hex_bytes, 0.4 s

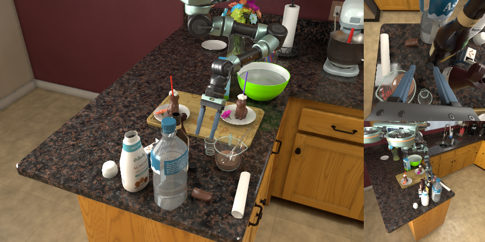R 80 763 1018, -25 86 -44, -87 0 50, 46. Camera 921, 0 57 82, 100 0 0

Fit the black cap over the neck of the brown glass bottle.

73993C9AB7FC7C28026E2
